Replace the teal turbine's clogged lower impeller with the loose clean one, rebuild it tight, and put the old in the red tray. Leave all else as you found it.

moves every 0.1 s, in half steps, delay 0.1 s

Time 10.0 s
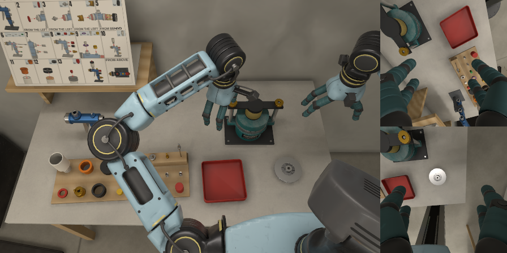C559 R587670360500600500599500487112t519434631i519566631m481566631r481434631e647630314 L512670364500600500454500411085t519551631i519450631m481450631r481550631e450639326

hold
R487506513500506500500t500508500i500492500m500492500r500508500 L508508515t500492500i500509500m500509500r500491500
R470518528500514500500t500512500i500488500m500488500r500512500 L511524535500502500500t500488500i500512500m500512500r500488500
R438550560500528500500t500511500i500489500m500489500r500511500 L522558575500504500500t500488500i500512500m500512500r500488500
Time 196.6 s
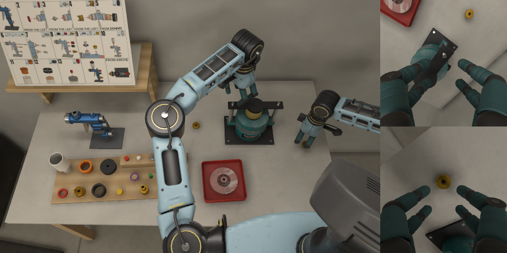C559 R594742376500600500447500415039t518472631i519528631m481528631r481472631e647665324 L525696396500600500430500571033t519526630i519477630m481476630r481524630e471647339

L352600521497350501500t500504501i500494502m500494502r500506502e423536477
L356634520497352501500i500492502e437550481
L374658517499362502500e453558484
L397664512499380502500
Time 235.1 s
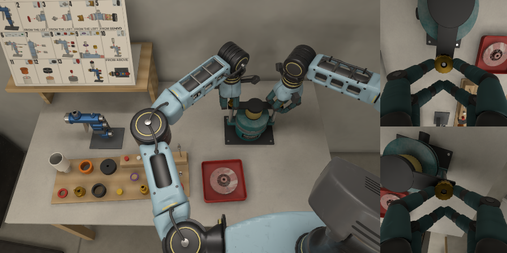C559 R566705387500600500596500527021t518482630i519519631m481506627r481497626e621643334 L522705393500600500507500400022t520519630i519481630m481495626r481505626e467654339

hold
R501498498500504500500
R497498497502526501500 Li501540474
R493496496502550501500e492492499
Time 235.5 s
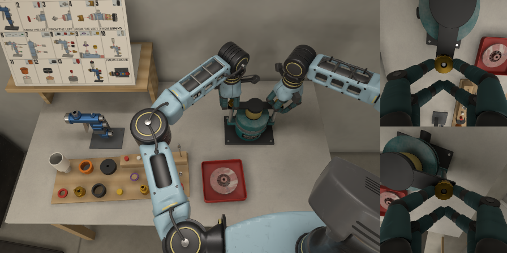C559 R566705387500600500597500526021t518482630i519519631m481506627r481497626e621643334 L522705393500600500508500400022t520519630i519481630m481495626r481505626e467654339

R489496494502570501500e487490500 Li501540474
R489496496502576501500e485488499 Li501540474
R503498499500486500500 L501498498500500500500i501540474
Li501540474
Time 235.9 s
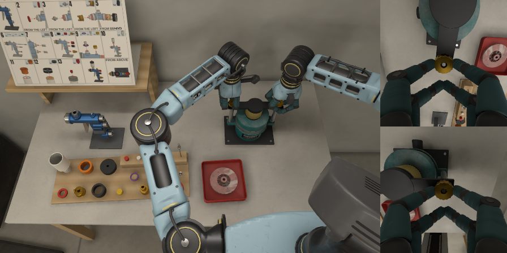C559 R565705387500600500600500497022t517482630i519520631m481506627r481497626e620642334 L522705393500600500508500400022t520519630i519481630m481495626r481505626e467654339

Li502540474
Ri499458472 Li502540474
Ri499458472 Li502540474
Rt500518493i499470485m500481488r500518488 Lt499481493i501529486m500517490r500483490
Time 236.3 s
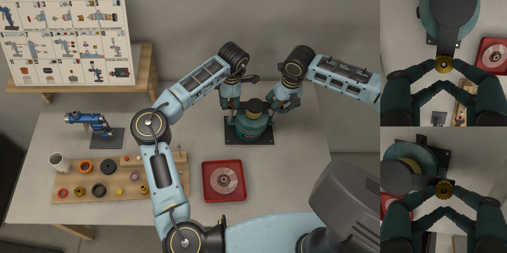C559 R566705386500600500599500515022t519482630i519519631m481506627r481497626e621643334 L522705393500600500509500400022t520519630i519481630m481495626r481505626e467654339

R501498498t500504499i500492498m500495498r500505498 Lt500495499i500507498m500504498r500496498
Rt500498500i500502500m500502500r500498500 Lt500502500i500498500m500498500r500502500
Rt500497500i500504500m500503500r500497500 L501496498t500503500i500496500m500497500r500503500
R501492498t500494500i500506500m500509501r500491501 L501492498t500506500i500494500m500491501r500509501
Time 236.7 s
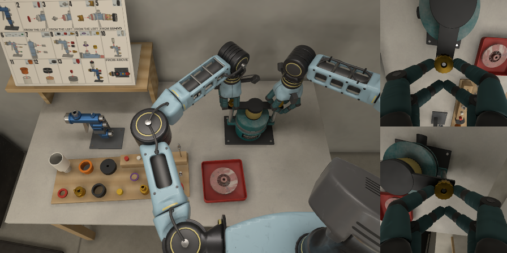C559 R566705386500600500599500516026t519480630i519522631m481508627r481495627e621643334 L522705393500600500509500400026t520521631i519479631m481493626r481507627e467654339

R501474498t500490501i500509500m500515503r500483503 L499474496t499509500i500491500m500485503r500516503
R504448493t500490501m500516503r500482504 L496448492t499509500i500492500m500483503r500518503
R515410480502496501500t500482501i500517500m500525503r500473503 L486410479502494501500t499517500i500482500m500474503r500526503
R531386458500488500500t500486500m500522501r500476502 L470386458502486501500i500485500m500477502r500523502
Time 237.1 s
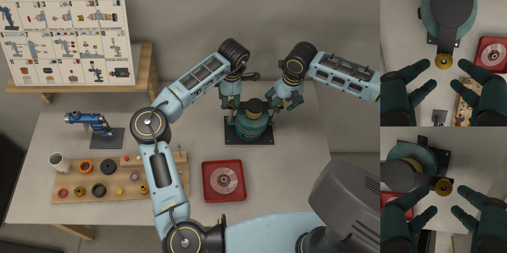C559 R566700386500600500599500516044t519469631i519530631m481522630r481479630e621642333 L522701392500600500508500400044t519531631i519471631m481478629r481522629e467653339

R559388425500476500500m500517501 L442388426500474500500
R581410396500464500500r500490500e605460442 L418410397500462500500i500495500r500509500
R598446376498458499500e627478428 L401444379500454500500m500496500
R598472374498456499500m500502500e624494425 L399472378500454500500r500502500
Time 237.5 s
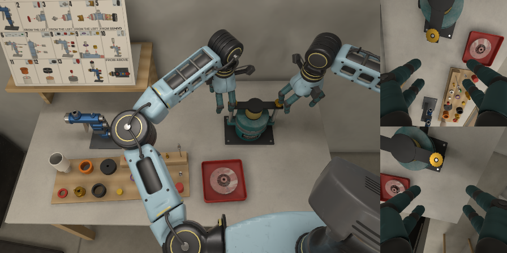C559 R576684373500600502595500531069t519457631i519542631m481542632r481458631e636634325 L511684380500600501525501403069t519543631i519457631m481459631r481541631e453647332

R584490393496464499500 L414490396497462501500
R561498423498474499500 L439498423496472501500
R536502455 L464500455
R518502478498492499500 Lr500501500
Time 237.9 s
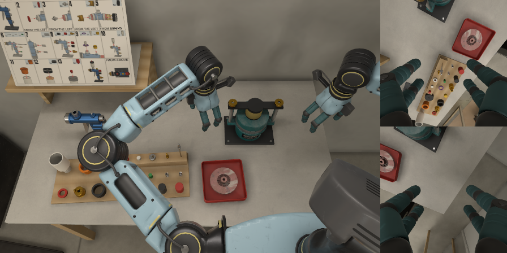C559 R586682360499600502589500545069t519457631i519543631m481542631r481457631e648634317 L500682367500600501540501409069t519543631i519457631m481458631r481542631e442648323

hold
hold
hold
hold
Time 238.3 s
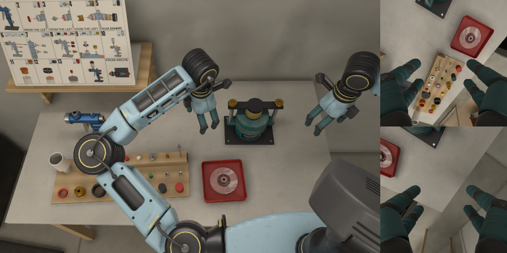C559 R587683359500600501588500547069t519457631i519543631m481542631r481457631e650635315 L498683366500600500542500409069t519543631i519457631m481458631r481543631e440648321

hold
hold
hold
hold
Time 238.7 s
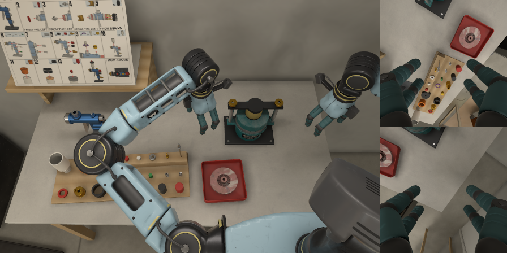C559 R587683358500600501588500547069t519457631i519543631m481542631r481457631e650635315 L498683366500600500542500409069t519543631i519457631m481458631r481543631e440648321

hold
hold
hold
hold
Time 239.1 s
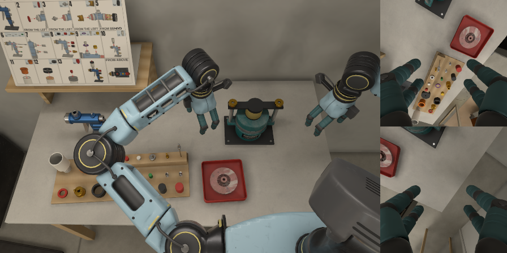C559 R587683358500600501588500547069t519457631i519543631m481542631r481457631e650635315 L498683366500600500542500409069t519543631i519457631m481458631r481543631e440648321

done
